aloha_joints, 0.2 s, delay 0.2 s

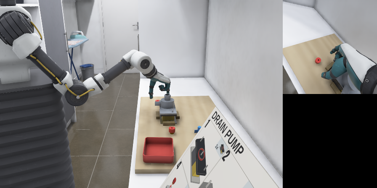R joints 29 -4 91 6 -79 0, 595 -171 980, 6 15 -99, 99 7 7, 53, tips 16 0 124, 15 94 126, 6 44 73, -10 41 64, -22 40 58. Torso joints 431. Base. Camera 80 -1206 1390, 35 87 -33, 92 -38 -3
[0.509, -0.063, 1.585, 0.102, -1.380, -0.004, 0.56, 0.016, 0.000, 0.124, 0.015, 0.094, 0.126, 0.006, 0.044, 0.073, -0.010, 0.041, 0.064, -0.022, 0.040, 0.058, 0.431, 0.000, 0.000, 0.000]

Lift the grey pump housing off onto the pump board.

[0.437, -0.054, 1.702, -0.146, -1.338, 0.501, 0.56, 0.016, 0.000, 0.124, 0.015, 0.094, 0.126, 0.006, 0.044, 0.074, -0.010, 0.040, 0.066, -0.021, 0.039, 0.059, 0.431, 0.000, 0.000, 0.000]
